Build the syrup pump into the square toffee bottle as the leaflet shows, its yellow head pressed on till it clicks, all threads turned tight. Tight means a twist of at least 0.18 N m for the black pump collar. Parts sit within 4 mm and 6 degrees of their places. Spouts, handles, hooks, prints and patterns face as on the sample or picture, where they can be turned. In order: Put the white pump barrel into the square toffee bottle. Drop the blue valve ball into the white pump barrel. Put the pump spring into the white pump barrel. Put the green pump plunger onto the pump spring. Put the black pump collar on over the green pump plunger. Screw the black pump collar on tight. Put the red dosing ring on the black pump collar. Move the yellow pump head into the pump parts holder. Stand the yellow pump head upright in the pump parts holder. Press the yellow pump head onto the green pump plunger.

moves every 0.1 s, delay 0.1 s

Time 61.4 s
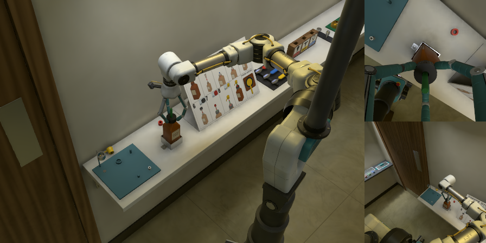C547 R495818549500600500567500574041t500474699i523514699m477514699e584742571

Rt500498500i501501500m499501500
Rt500497500i503501500m497501500
Rt500498500i502501500m498501500
Ri502501500m498501500
Rt500499501i502501500
R500498498500497499500t500498501m499500500
R500498498500484499500i501500500
R500498498500466500500
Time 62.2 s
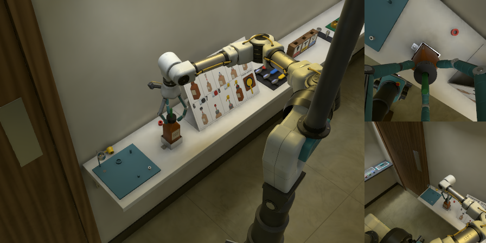C547 R495818549500600500565500576049t500469699i527516699m473516699e583742571

R500498499500447500500e501492502
R501498499500434500500
R501498499501426500500
R501498498501422500500e501489503
R501498498500421500500
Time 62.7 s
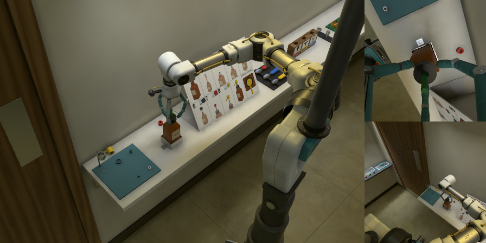C547 R494817549500600501497499600050t500469700i527516699m473516699e583739571

R501498498500420499500
R500497499500420499500
R500498499500420499500e501490502
R500498499500421500500
R500498498500421500500
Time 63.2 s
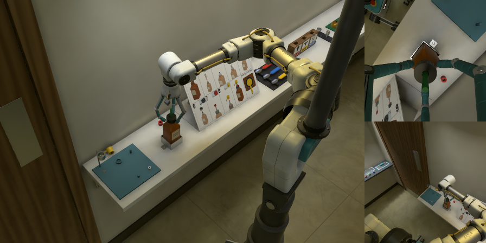C547 R495817549500600501411500545050t500469700i527516699m473516699e583736572

R501499498500421500500
R500499498500420499500e500492501
R500499499500420499500
R500499499501420499500
R500499498500420500500e500492501
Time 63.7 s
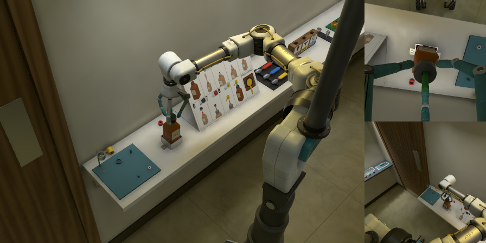C547 R495817549500600500417500444050t500469700i527516699m473516699e583733572

R501499498500421500500
R501498498500425500500
R500498499501433500500
R500499499501452500500
hold
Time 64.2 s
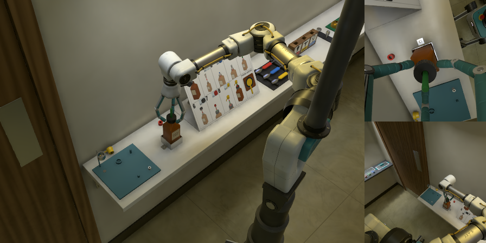C547 R495817549500600500502500400050t500469700i527516699m473516699e583731572

hold
hold
hold
hold
Rt500503500i498499500m502499500
Rt500505500i496497500m504498500
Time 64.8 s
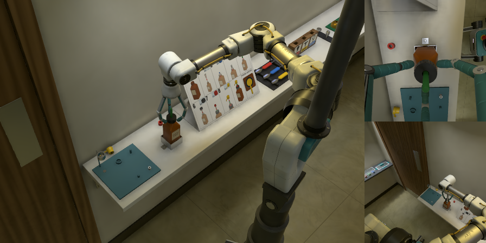C547 R495817549499600501518501402049t500470700i527516699m473516699e583731572

Rt500505500
Rt500505500i496498500m504498500
Rt500505500i496498500m504498500
Rt500500499i499500500m504497500
Rt500507497i491494497m509494497
Rt500516495i481489493m518489493
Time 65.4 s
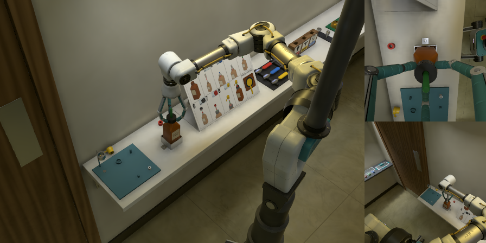C547 R495817549499600501518501402040t500474699i523514700m478513700e583731572

R501499498500502500500m518490494
R501498498500516500500
R501498498500533500500i482489494e499499500
R500499498500553500500i481489494m517489494
R500499498500566500500
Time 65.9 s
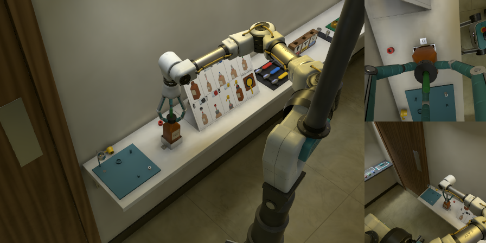C547 R495817549500600501491500400037t500476699i523513699m479513699e583731572

R500499498500574500500
R500499498500577499500e500507499
R500499498500578500500
R500499499500578500500
R500499499501579500500e500506499
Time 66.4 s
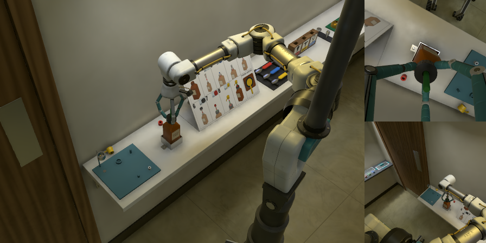C547 R495817549500600500411501454037t500476699i522513699m479513699e583733572

R500499499500579500500
R500499498500579500500
R500499498500579500500e500508499
R500499499500579500500
R500499499501579500500
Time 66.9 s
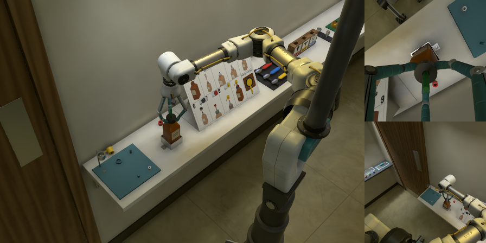C547 R495818549501600500416501555037t500476699i522513699m479513699e583736572

R500499499501579500500e501508499
R500499499500579500500
R500500498500578500500e503505500
R501500499500578500500
R500499499500574500500
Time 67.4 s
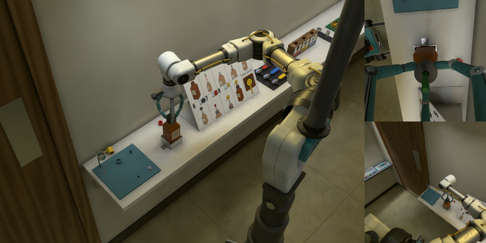C547 R495818549501600499506501600037t500476699i522513699m479513699e583739571

R500499499500567500500t500514497i481490494m516488494
R500499498501547500500
R501499498501527500500
hold
hold
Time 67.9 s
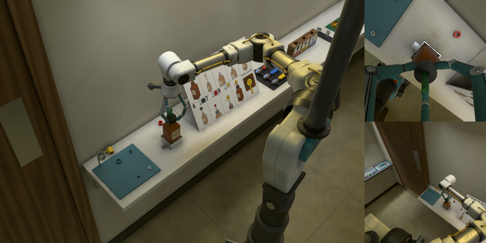C547 R495818549500600499562500578037t500476699i522513699m479512699e584742571

R500499499
hold
Rt500511497i486492496m513492496
Rt500504499i495497499m504497499
Rt500499500i501500500m499500500
Rt500499500i501501500m499501500
Rt500498500i502501500m499501500
Rt500498500i502501500m498501500
Rt500496500i503502500m497502500
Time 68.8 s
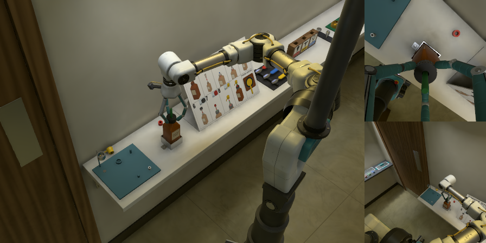C547 R495818549500600499563500578042t500473699i524514699m476514699e584742571

Ri502501500
hold
Rt500499500
R501499498500497500500i501500500m499500500
R501499498500483500500
R501499498500465500500e499495501
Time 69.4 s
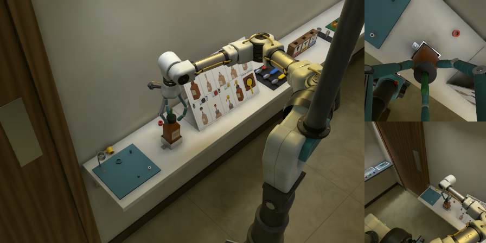C547 R495818549500600499562500579049t500469699i527515699m473515699e584742571

R500498498500446500500
R500498498500432500500
R500498498500424500500e500490502
R500499498500420500500
R500498498500419500500
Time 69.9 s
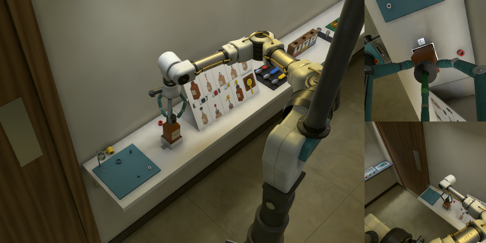C547 R495818549501600500489500599049t500469699i527515699m473515699e583739571

R500498499500418500500e500489502
R501498498500418500500
R501498498500418500500
R501498498500418500500
R501499498500418500500e499493501
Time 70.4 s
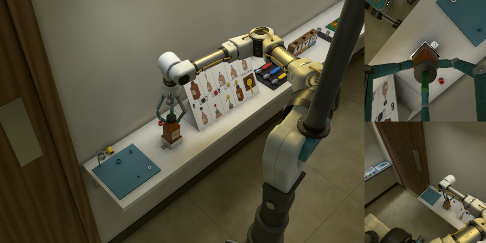C547 R495817549500600500407500536049t500469699i527515699m473515699e583735572

R500499498500418500500
R500499499500418500500
R500499499500418500500
R501499499500418499500e500492501
R501499498500418499500
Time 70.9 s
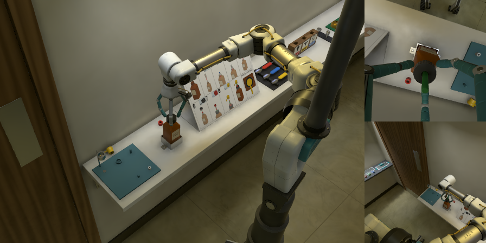C547 R495818549500600500425500434049t500469699i527515699m473515699e583733572

R500498498500418500500
R500498498499418500500
R500499498499419500500e501493501
R501499499500423500500
R500499499500431500500
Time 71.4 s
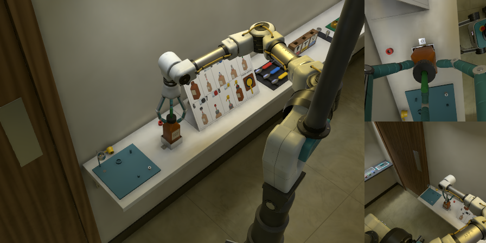C547 R495818549500600500524499403049t500469699i527515699m473515699e582730572

R500498498500451500500
R500499498500472500500
hold
hold
hold
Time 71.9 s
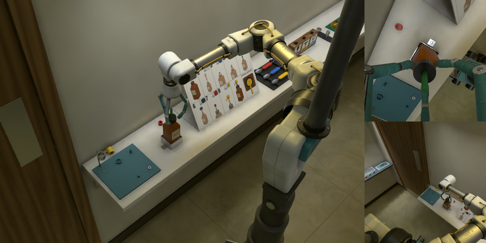C547 R495818549500600500570499429049t500469699i527515699m473515699e582729572

hold
Rt500502500i497499500m502499500
Rt500504500i496498500m504498500
Rt500504500i496498500m504498500
Rt500504500i496498500m504498500
Rt500499500i496498500m504498500
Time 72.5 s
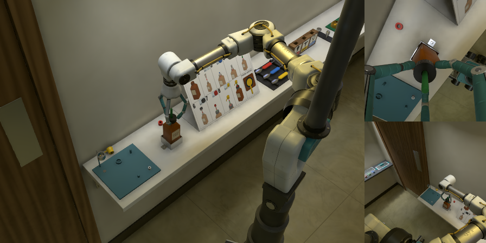C547 R495818549500600500570500429042t500473699i523513699m477513699e582729572

Ri499500500m504498500
Rt500508498i491495497m508495497
Rt500517496i481490494m518490494
R500498499500503500500t500522494i473485490m526485490
R500498499500516500500m526485490
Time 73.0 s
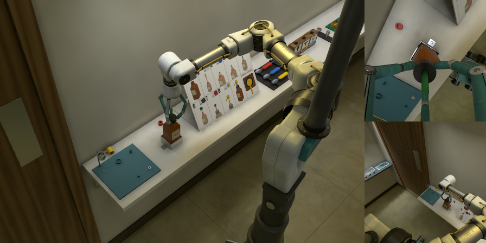C547 R495818549500600500570500429037t500474699i522513699m479512699e582729572

R500498498500533500500
R500498498500551500500i474485490e501503500
R501499498500564500500
R501499499501572500500
R501499499501575500500e504504501
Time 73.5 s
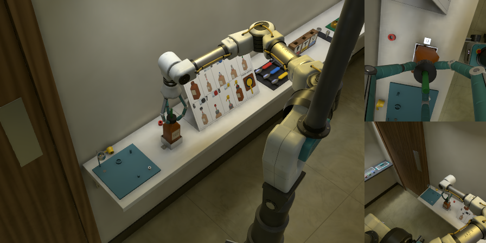C547 R495818549500600499524499403037t500475699i521512699m479512699e583731572

R501499499500576500500
R500499498500577500500
R500499498500577500500
R500499498500577500500e502505500
R500499498500577500500
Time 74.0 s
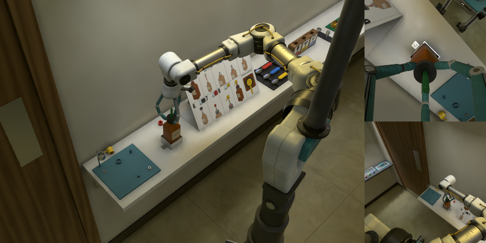C547 R495818549500600500430500429037t500475699i521512699m479512699e583733572

R501499498500577500500
R501499498500577500500
R501499499500577500500
R500499499500577500500e501508499
R500499499500577500500i473486490
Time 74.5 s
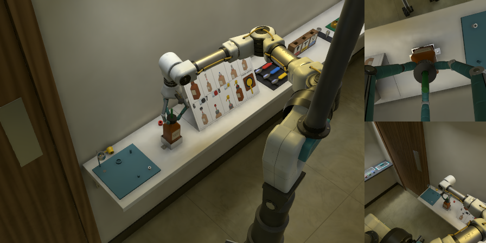C547 R495818549499600500403499523037t500475699i521512699m479513699e584736572

R500499498500573500500
R500499498500567500500e501506499
R500499498500557500500
R500499498500548500500
R501499498500542500500
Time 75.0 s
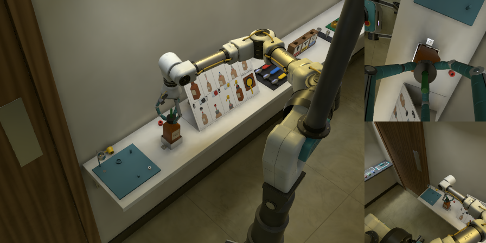C547 R495818549500600500458500591037t500475699i522512699m480513699e584739572

R501499498501537500500i472488490m524483490
R500499498501527500500
Ri468492490m519480491
Ri466495489m516478491
R500499498500503500500i465496489m516476491
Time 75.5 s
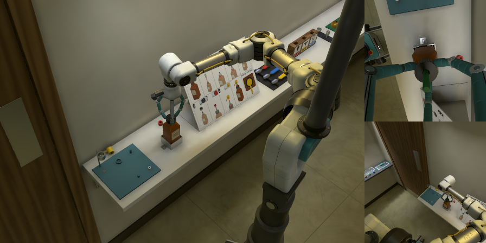C547 R495818549500600501496499600037t500475699i525509699m484517699e584740571

hold
Ri467497490m518474491
hold
Ri466499490m517472491
Rt500517495i468496491m518475491
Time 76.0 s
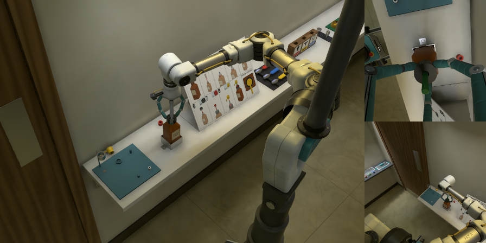C547 R495818549500600501497499600037t500476698i523510699m482517699e584740571

Rt500508498i485497497m509489497
Rt500500499i501499500m501500500
Rt500499500i501500500m499500500
Rt500498500i501501500m498500500
R500499499500501500500i501502500m498500500
Rt500497500i502502500m497501500
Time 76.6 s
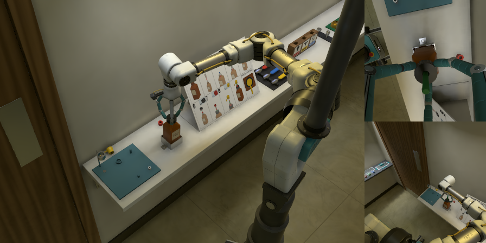C547 R495818549500600501497499600042t500473698i526510699m480519699e584740571

Ri502502499
hold
Rt500499501i500502500m497498500
Rt500498501i499503501m496497500
Rm497497500
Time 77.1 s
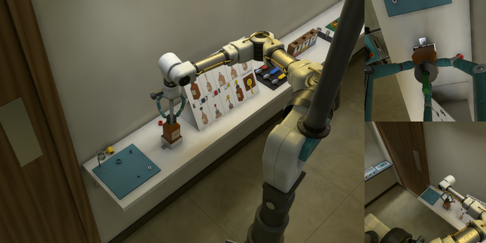C547 R495818549500600501498499600048t500470699i528513699m476519699e584740571

Rm498498500
Ri500501500
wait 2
R500489498t500503500i497499500m503498500
R500477498t500505500i496498500m504497500
R500461498500497500500t500505500i496498500m504497500e500480504
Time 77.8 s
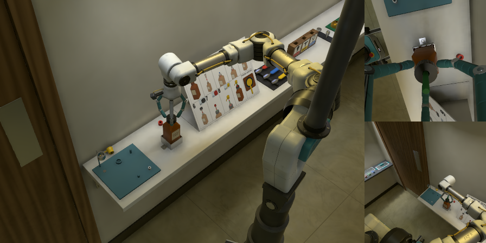C547 R495817549500600501498499600046t500471699i526515699m475515700e584739571

R500450499501493501500t500504500i496498500m503497500e501475505
R498442504501487501500t500504499i495497499m505497499e500469505
R495444510502483501500t500512496i484491495m516491495
R491463521502480501500t500502500i497498500m503499500
R486488530502478501500t500496502i504502502m495503502
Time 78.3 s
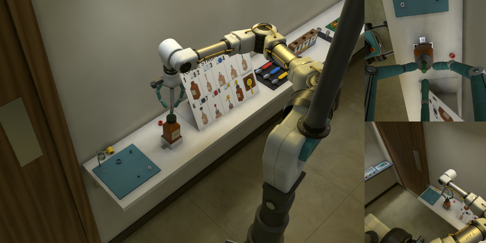C547 R494798551498600502485498599018t500483697i513508697m488507697e583729573

R482518536503475501500
R481539540504471501500
R482554538504468501500
R483561536505466501500e493522494
R485566531505467501500
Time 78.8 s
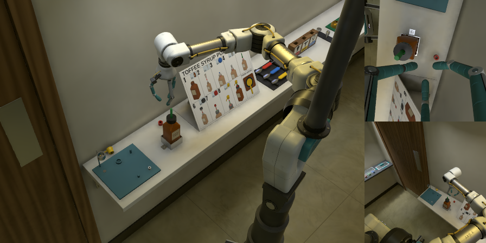C547 R487808565496600504451494587035t500476700i520512700m479512700e581734571

R488568527506468501500
R491570519505471501500
R494569513505475501500
R497560508504481501500
R498547503503488501500e495519492
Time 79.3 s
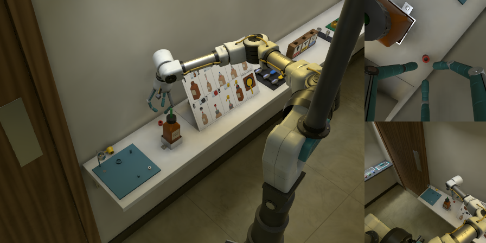C547 R482835575493599508421490560035t500476700i520512700m479512700e578745567

R499529501502493501500e497511495
hold
hold
hold
hold
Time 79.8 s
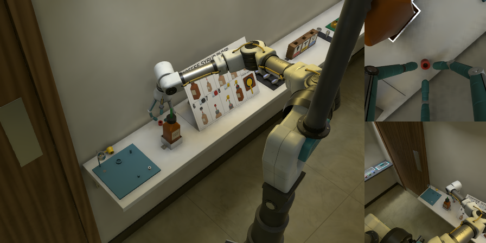C547 R482845576492599509416488553035t500476700i520512700m479512700e577748566

R500507499
R499516499499501500500
R498522500
R497522500
R498518500500500500500
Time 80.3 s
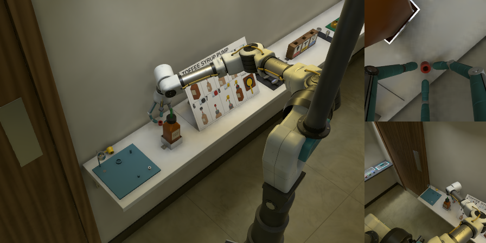C547 R481851576492599509417489554035t500476700i520512700m479512700e575751564

R499514500
R500508499
hold
hold
hold
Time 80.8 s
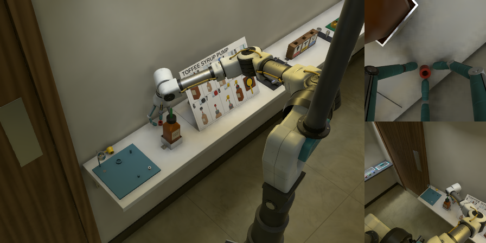C547 R481854576492599509416488554034t500477700i520512700m479512700e574753563

hold
Rt500503500i497499500m503498500
Rt500505500i495497500m505497500
Rt500505500
Rt500505500i495497500m505497500
R500499499t500505500i495497500m505497500
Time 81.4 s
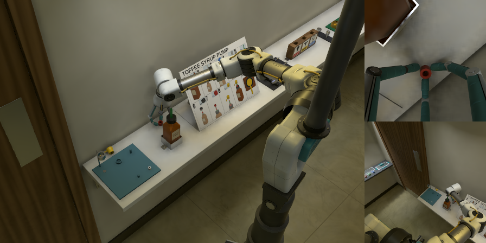C547 R481855576492599509416489554022t500483699i515509700m485509700e574753563

Rt500505500i495497500m505497500
Rt500502500i497498499m503498499
Rt500505497i492495496m509495496
Rt500510496i486492494m514492494
Rt500511496i485492494m514492494
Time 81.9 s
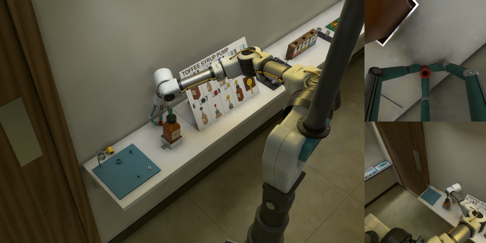C547 R481855576492599509416489554017t500485699i513507699m487508699e574753563

Ri486493495
hold
hold
R501484499500501500500
R501468498500502500500
R501447497500506500500e507476512
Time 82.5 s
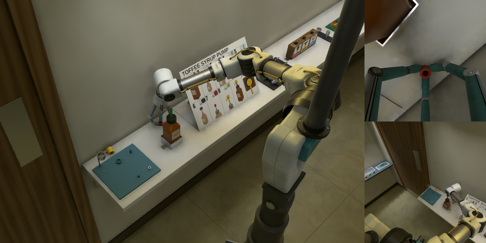C547 R481853576492599509417489554017t500485699i513507699m488508699e575752564

R502434494500510500500e509469514
R504425491500515500500e508466514
R506422487500517500500e508467513
R509423481500519499500e509468511
R513425475500520499500i485494494m512491495e509469510
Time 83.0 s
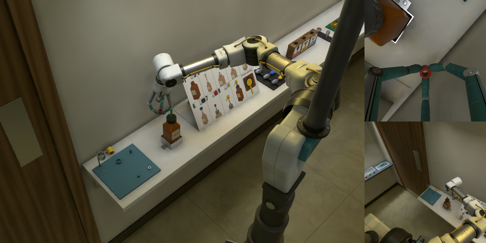C547 R482828574493599510426488567017t500485699i513507699m488508699e579740570

R517429467500521499500
R521434461500520499500
R524441455500518500500
R525450454500516500500i487493495m514492495
R522468459500512500500
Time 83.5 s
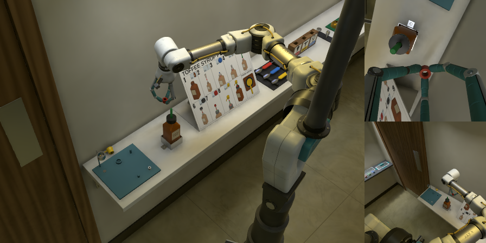C547 R490802561496599512446488583017t500485699i512508699m487507699e583730573

R517485469500508499500
R511497480500505499500
hold
hold
hold
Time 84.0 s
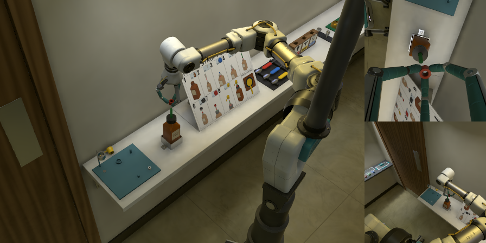C547 R495797552497599512454488588017t500485699i512507699m487507699e584729573

hold
hold
R499502493i488492495m515493494
R498505488
R498508488
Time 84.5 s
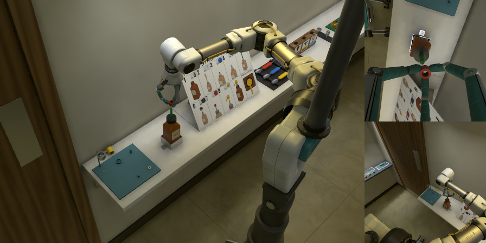C547 R495797550497599512455488588017t500485699i513507699m488508699e583730573

R499508491i486493495m513492495
R500508495e500501500
R500508497
R500511498
R500515499
